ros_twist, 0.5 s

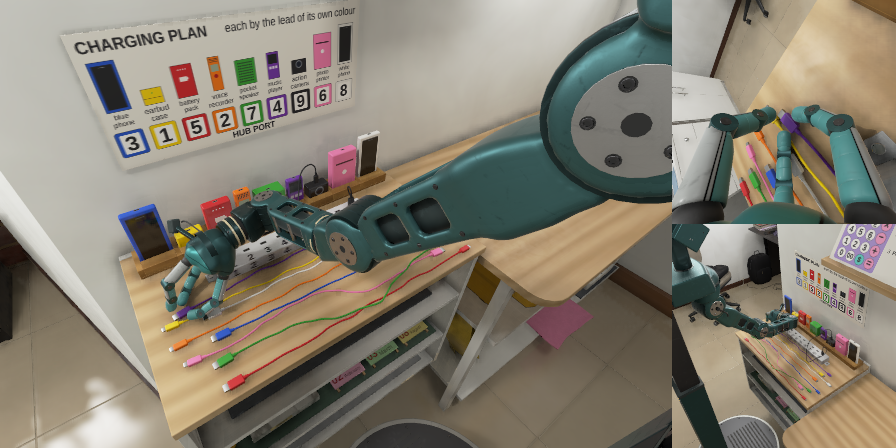R 501 298 24, -10 69 -72, 10 -71 -70, 26, tips 0 -20 152, 17 10 153, -21 12 153. Base. Camera 10 283 592, 61 -42 -67, -55 -83 1

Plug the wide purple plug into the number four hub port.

twist: {linear: {x: 0.001, y: -0.001, z: -0.002}, angular: {x: 0.00, y: 0.00, z: 0.00}}
gripper: {position: 0.025}
thumb: {thumb_x: 0.000, thumb_y: 0.000, thumb_z: 0.000}
index: {index_x: 0.000, index_y: 0.000, index_z: 0.000}
middle: {middle_x: 0.008, middle_y: -0.005, middle_z: -0.002}
cmd_vel: {linear: {x: 0.000, y: 0.000}, angular: {z: 0.000}}
